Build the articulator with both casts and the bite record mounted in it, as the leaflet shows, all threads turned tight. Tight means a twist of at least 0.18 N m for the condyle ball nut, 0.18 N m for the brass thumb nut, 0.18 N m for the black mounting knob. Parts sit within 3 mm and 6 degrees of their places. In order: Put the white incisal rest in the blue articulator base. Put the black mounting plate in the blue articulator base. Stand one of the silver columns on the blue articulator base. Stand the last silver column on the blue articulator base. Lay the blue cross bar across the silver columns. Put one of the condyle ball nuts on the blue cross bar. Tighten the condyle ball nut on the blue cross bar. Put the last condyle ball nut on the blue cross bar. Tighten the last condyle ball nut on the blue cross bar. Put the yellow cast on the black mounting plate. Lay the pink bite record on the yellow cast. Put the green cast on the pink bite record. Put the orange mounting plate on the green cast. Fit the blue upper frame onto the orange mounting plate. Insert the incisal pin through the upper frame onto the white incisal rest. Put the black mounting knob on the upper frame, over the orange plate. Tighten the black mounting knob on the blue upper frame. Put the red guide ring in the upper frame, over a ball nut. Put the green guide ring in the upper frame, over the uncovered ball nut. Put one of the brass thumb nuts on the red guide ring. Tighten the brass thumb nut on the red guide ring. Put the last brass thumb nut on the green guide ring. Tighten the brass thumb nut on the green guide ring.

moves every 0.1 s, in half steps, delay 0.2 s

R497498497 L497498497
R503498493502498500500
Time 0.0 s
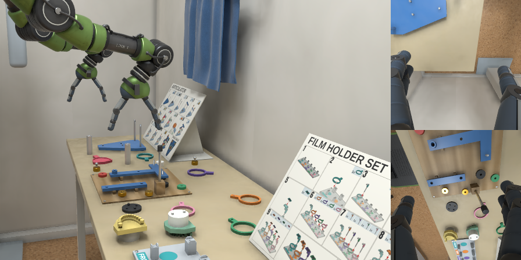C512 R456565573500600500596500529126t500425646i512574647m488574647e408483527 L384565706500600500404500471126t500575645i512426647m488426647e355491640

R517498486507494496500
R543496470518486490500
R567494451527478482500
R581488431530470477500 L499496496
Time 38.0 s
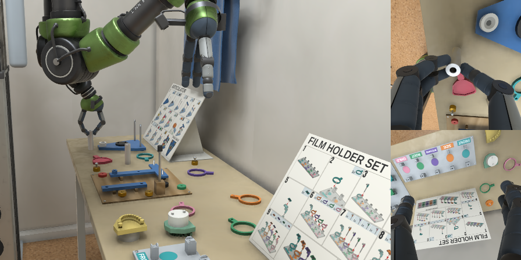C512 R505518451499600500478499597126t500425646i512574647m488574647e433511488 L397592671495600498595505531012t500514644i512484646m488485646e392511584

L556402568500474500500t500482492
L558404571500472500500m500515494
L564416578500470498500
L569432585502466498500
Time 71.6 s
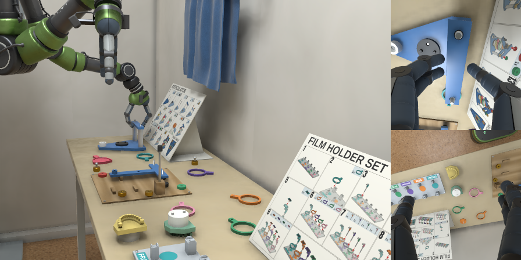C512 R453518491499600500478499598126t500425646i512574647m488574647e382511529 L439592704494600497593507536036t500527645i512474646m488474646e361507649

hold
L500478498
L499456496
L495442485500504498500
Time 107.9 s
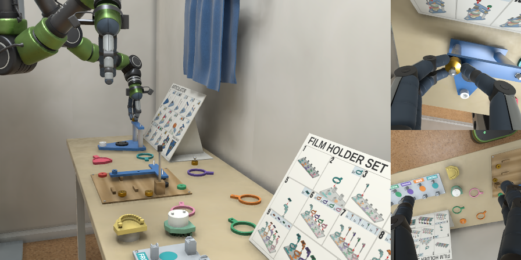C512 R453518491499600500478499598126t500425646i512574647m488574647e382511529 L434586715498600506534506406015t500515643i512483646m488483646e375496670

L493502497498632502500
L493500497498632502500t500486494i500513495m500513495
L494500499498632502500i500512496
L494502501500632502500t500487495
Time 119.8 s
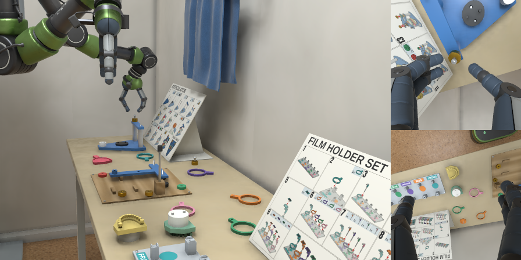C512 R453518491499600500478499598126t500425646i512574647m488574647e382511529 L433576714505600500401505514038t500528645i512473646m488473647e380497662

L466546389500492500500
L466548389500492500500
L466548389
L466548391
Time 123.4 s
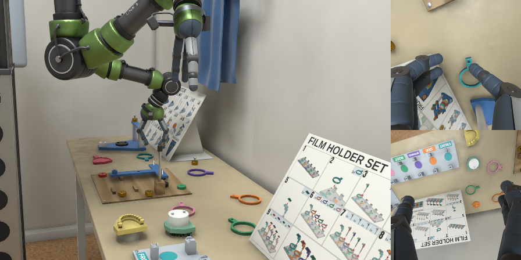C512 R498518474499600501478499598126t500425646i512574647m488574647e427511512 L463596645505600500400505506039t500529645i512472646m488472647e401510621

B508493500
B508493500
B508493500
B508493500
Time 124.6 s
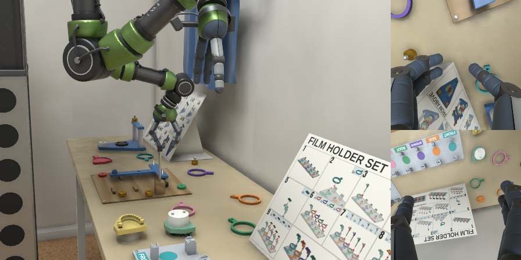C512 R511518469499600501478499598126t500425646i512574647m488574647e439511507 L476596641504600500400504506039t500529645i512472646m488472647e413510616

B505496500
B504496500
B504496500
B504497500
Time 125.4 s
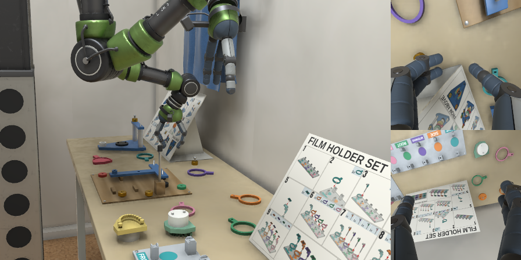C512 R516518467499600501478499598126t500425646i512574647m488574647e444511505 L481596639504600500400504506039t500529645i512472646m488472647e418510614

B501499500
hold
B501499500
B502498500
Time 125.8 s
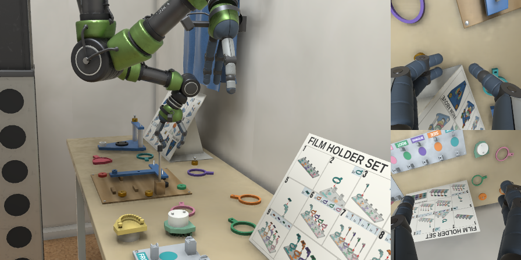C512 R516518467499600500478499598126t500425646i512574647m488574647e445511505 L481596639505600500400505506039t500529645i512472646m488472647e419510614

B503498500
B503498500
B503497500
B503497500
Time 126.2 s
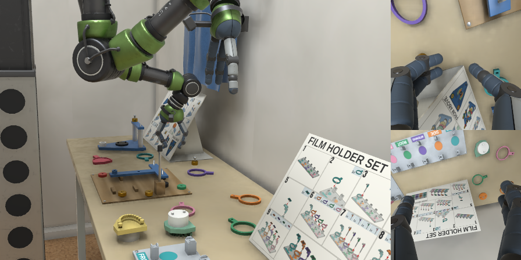C512 R517518467499600500478499598126t500425646i512574647m488574647e446511505 L482596638504600500400504506039t500529645i512472646m488472647e420510614

B504497500
B504497500
B504496500
B504496500
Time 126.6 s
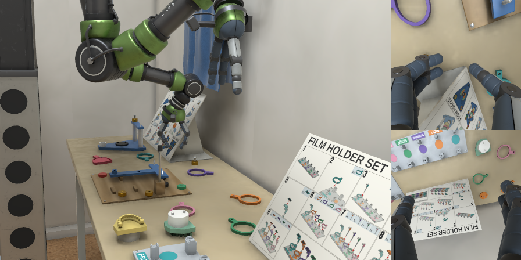C512 R519518466499600500478499598126t500425646i512574647m488574647e447511504 L484596638504600500400504506039t500529645i512472646m488472647e421510613

B504496500
B503497500
B503497500
B504497500
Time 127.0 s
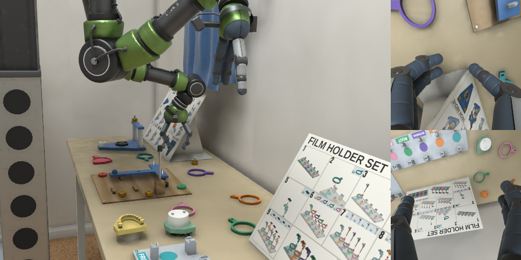C512 R521518465499600500478499598126t500425646i512574647m488574647e450511503 L486596637504600500400504506039t500529645i512472646m488472647e424510612

B504497500
B503498500
B502498500
B502498500
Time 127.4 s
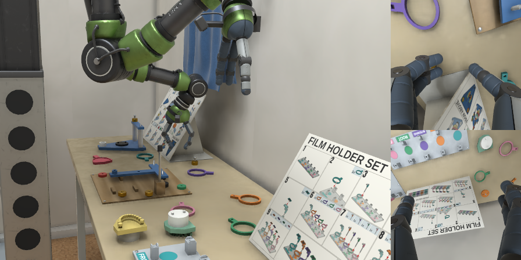C512 R523518465499600500478499598126t500425646i512574647m488574647e452511503 L488596636504600500400504506039t500529645i512472646m488472647e426510611

hold
B501499500
hold
hold
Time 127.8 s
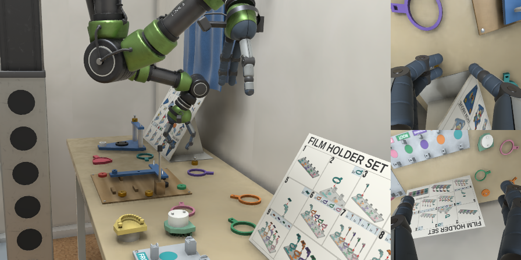C512 R524518464499600500478499598126t500425646i512574647m488574647e453511502 L489596636504600500400504506039t500529645i512472646m488472647e427510611

hold
hold
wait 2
L513498505
L531500512
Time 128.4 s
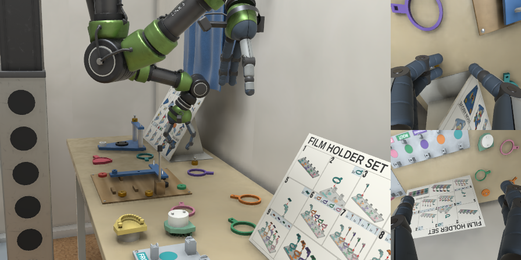C512 R524518464499600500478499598126t500425646i512574647m488574647e453511502 L489596636504600500400504506039t500529645i512472646m488472647e427510611

L549500520
L556502521500500498500
L547510517
L529518510
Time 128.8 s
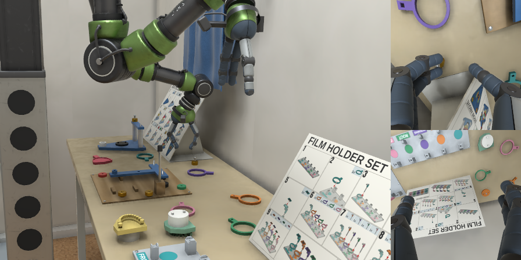C512 R524518464499600500478499598126t500425646i512574647m488574647e453511502 L494596637504600500400504506039t500529645i512472646m488472647e432508613

L511516504
L502508502
hold
hold
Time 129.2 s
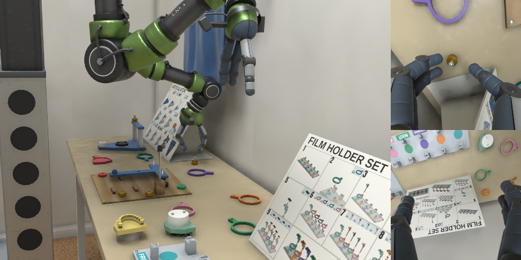C512 R525518464499600500478499598126t500425646i512574647m488574647e453511502 L500599640505600499400505506039t500529645i512472646m488472647e440506615

hold
hold
L502508508
L505516515
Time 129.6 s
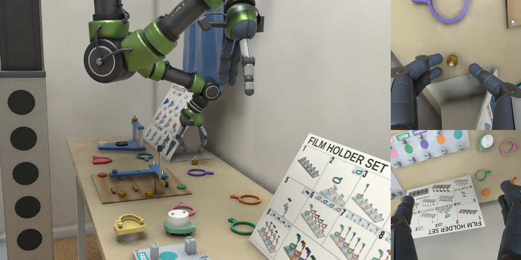C512 R524518464499600500478499598126t500425646i512574647m488574647e453511502 L500599640505600500400505506039t500529645i512472646m488472647e441506615

L507516525
L510510527
L507504521
hold
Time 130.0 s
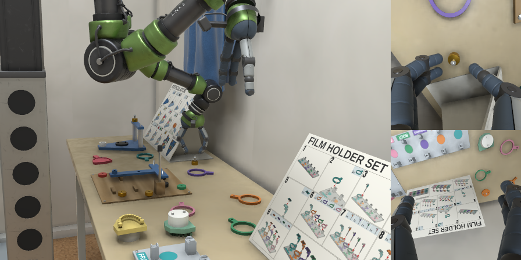C512 R524518464499600500478499598126t500425646i512574647m488574647e453511502 L502602643505600499400505506039t500529645i512472646m488472647e444504617

hold
hold
hold
hold
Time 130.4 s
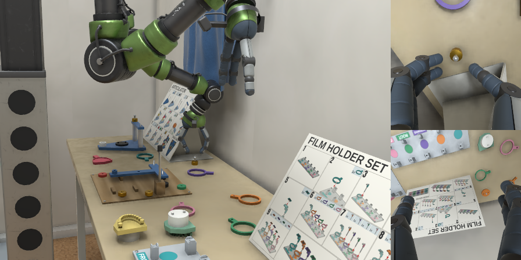C512 R524518464499600500478499598126t500425646i512574647m488574647e453511502 L503602645505600499400505506039t500529645i512472646m488472647e446503619

hold
hold
L498502500
L498514498
L498528498500502500500
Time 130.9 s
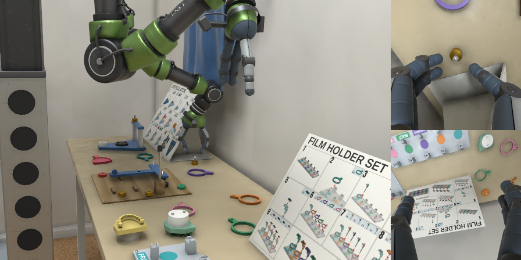C512 R524518464499600500478499598126t500425646i512574647m488574647e453511502 L503602645505600500400505506039t500529645i512472646m488472647e446503619

L498542498
L498546498
L498540500
L498530500
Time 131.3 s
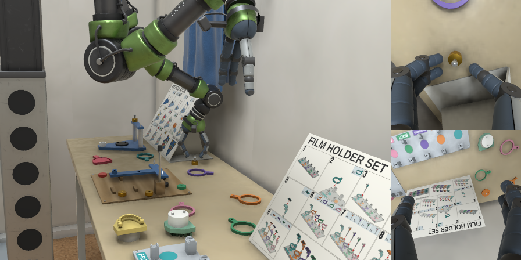C512 R524518464499600500478499598126t500425646i512574647m488574647e453511502 L502608645505600499400505507039t500529645i512472646m488472647e450502620

hold
hold
hold
Lt500501500
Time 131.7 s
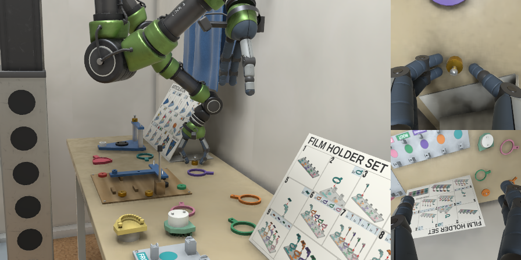C512 R525518464499600500478499598126t500425646i512574647m488574647e453511502 L503613645505600499400505507039t500528645i512472646m488472647e458496623

hold
hold
hold
hold
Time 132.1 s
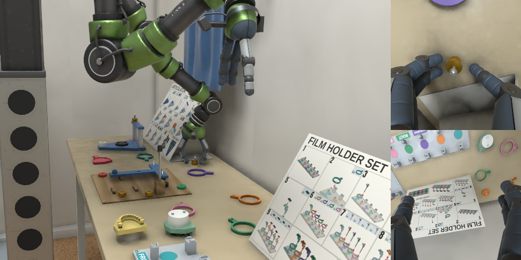C512 R524518464499600500478499598126t500425646i512574647m488574647e453511502 L502613645505600500400505507040t500529645i512472646m488472647e459496623

hold
hold
hold
hold
hold
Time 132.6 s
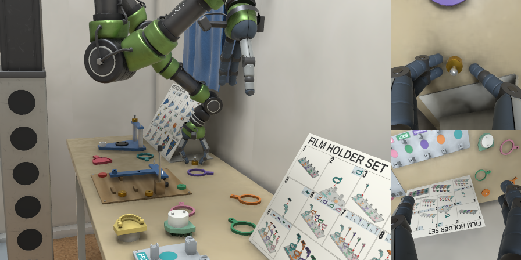C512 R524518464499600500478499598126t500425646i512574647m488574647e453511502 L503613645505600500400505507040t500529645i512472646m488472647e459496623

Lt500492500i500507501m500509500
Lt500488500i500511501m500512500
Lt500494500i500504500m500504500
Lt500492498i500506498m500506498
Lt500497500i500504500m500503500
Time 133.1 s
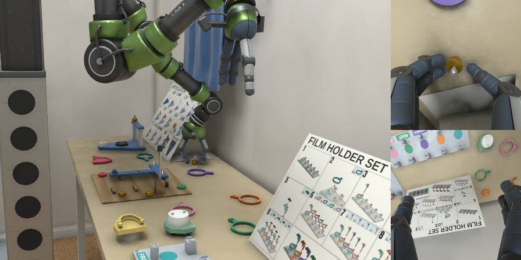C512 R524518464499600500478499598126t500425646i512574647m488574647e453511502 L503613645505600500400505507028t500523646i512477647m488478647e459496623

Lt500492497i500507498m500507498
Lt500484493i500514495m500513495
Lt500478489i500519493m500518493
L498492500t500481491i500517493m500515494
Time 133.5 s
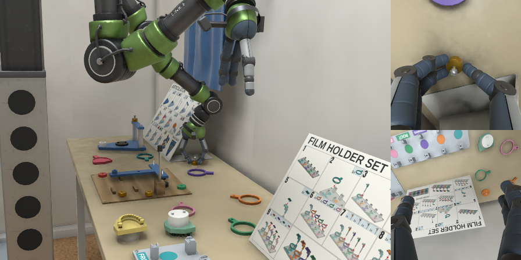C512 R524518464499600500478499598126t500425646i512574647m488574647e453511502 L503613645505600500400505507019t500518645i512482647m488483646e459496623

L498478500
L496468499t500482492
L496462499
L495458497
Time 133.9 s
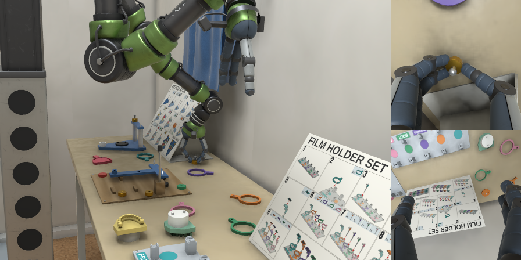C512 R525518464499600500478499598126t500425646i512574647m488574647e453511502 L503612645505600500400505507015t500516643i512482646m488484646e456498622

L495456495
L491458488
L488460474
L486470472500498500500
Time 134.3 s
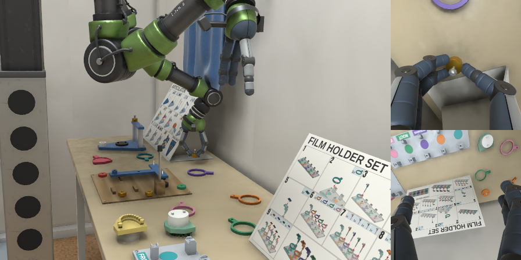C512 R524518464499600500478499598126t500425646i512574647m488574647e453511502 L502605644505600500400505507015t500516643i512482646m488484646e447503619

L490482480
hold
hold
hold
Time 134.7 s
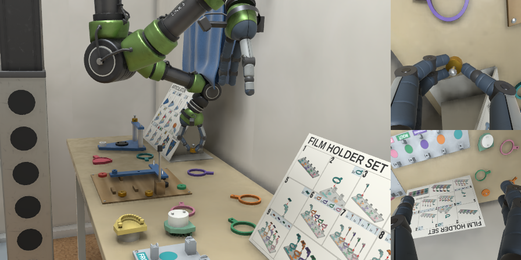C512 R524518464499600500478499598126t500425646i512574647m488574647e453511502 L500599640505600500400505506015t500516643i512482646m488484646e441506615

hold
hold
hold
hold
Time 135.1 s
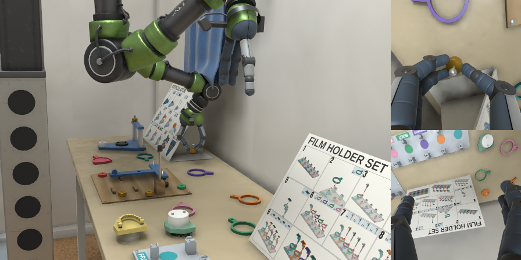C512 R525518464499600500478499598126t500425646i512574647m488574647e453511502 L500599640505600500400505506015t500516643i512482646m488484646e441506615

hold
hold
B497498500
B488491500
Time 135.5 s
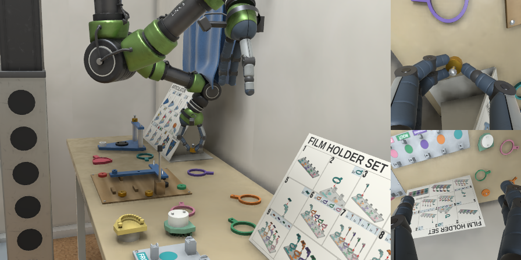C512 R524518464499600500478499598126t500425646i512574647m488574647e453511502 L500599640505600500400505506015t500516643i512482646m488484646e441506615

Lt500483493i500518493m500515494 B476482501
B466475501
B460471500
B459470500
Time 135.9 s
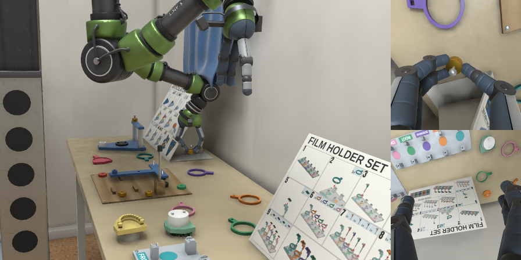C512 R522518461499600500478500597126t500425646i512574647m488574647e449511497 L498600636505600499400505506015t500516644i512482646m488484646e437506610

B465474501
B476483501
B489493500
hold
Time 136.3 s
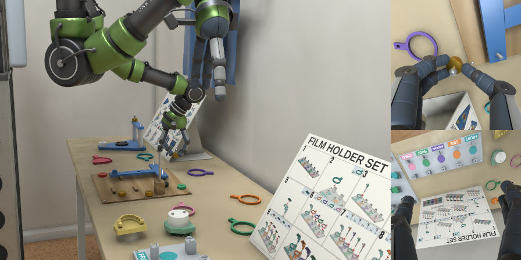C512 R508518440500600501478499597126t500425646i512574647m488574647e438511479 L484598616506600500400506506015t500516644i512482646m488484645e425506592

hold
L501502504
hold
hold
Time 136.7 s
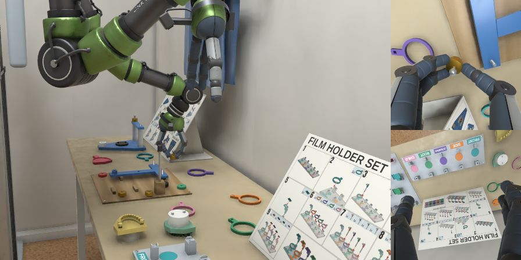C512 R508518440499600500477500597126t500425646i512574647m488574647e436511477 L484600615505600499400505505015t500516644i512482646m488484645e424506590

Lt500484494i500517493m500514495
hold
hold
hold
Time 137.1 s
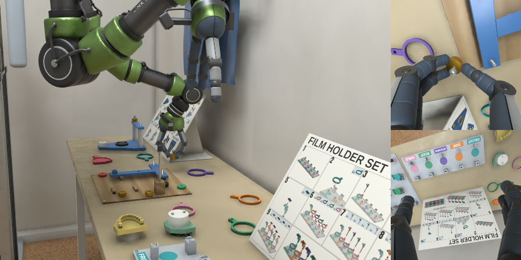C512 R507518438500600501478499597126t500425646i512574647m488574647e436511477 L483599614505600500400505505016t500516644i512482646m488484645e423506590

Lm500512495
Lt500484494i500515494
hold
hold
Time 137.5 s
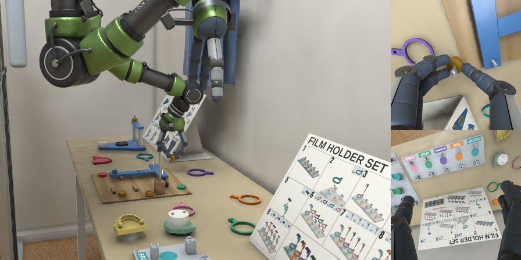C512 R508518439499600500478499597126t500425646i512574647m488574647e436511477 L484599615505600500400505505016t500517644i512483646m488485646e424506590

hold
hold
Lt500485494m500511496
Lt500486494i500514494
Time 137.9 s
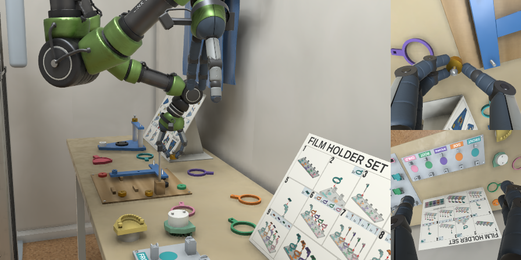C512 R508518439499600501478499597126t500425646i512574647m488574647e436511477 L483599615505600500400505505016t500517644i512483646m488485646e424506590

hold
hold
hold
L494496510500484500500
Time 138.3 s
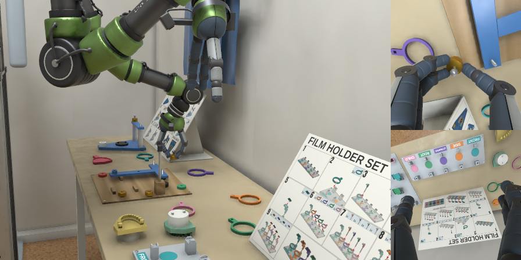C512 R508518439499600500478499597126t500425646i512574647m488574647e436511477 L484599615505600500400505505016t500517644i512483646m488485646e424506590

L488494521498468500500
L481490535496448501500t500484494i500515495m500512496
L477488544496434501500
L474486549497424503500
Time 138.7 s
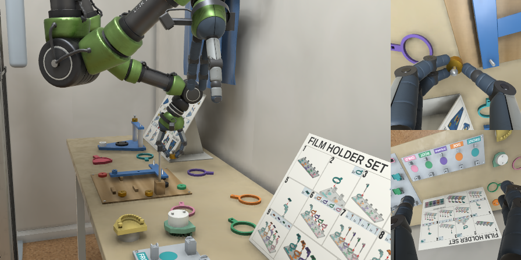C512 R508518439499600501478499597126t500425646i512574647m488574647e436511477 L483599616505600500400505497016t500517644i512483646m488485646e424506591

L472484551497420503500
L470484551497418503500t500486495m500511496
L470484551497418503500t500487495i500514495
L470486549497420503500t500488495i500513495m500510496
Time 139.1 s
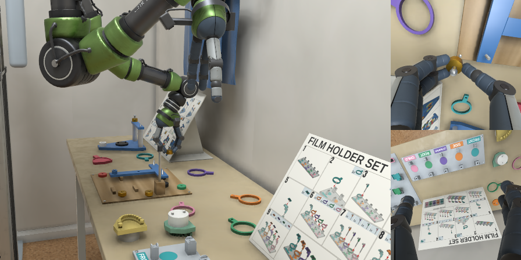C512 R508518439499600500478499597126t500425646i512574647m488574647e436511477 L479597624504600500411503455016t500517644i512483646m488485646e422505595

L472486551497420503500m500509496
L472486551497420503500i500512495
L472486551498418502500t500488496
L470484551498418502500
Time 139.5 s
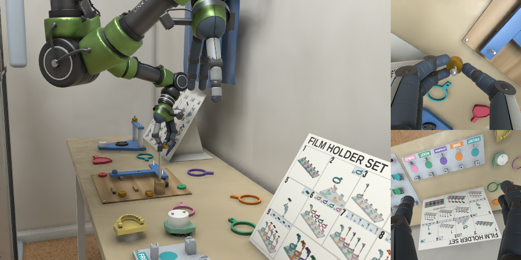C512 R508518439499600500478499597126t500425646i512574647m488574647e436511477 L474594634502600499444501417016t500517644i512483646m488485646e419506600

L470484551498418502500t500486495i500514495m500510497
L470486549498420502500
L472486549498420502500
L472486551498420502500
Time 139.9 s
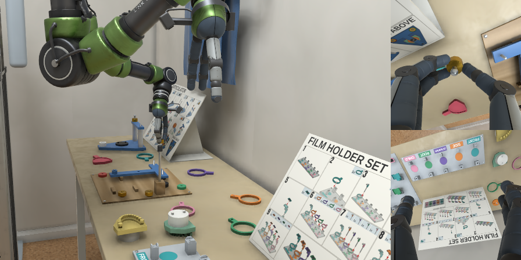C512 R508518439499600500478499597126t500425646i512574647m488574647e436511477 L469592643501600498492499400016t500517645i512483646m488485645e414506602

L473484553498418502500
L470484551500418502500t500487495i500512495m500509496
L470484551500418502500
L470484549501420504500
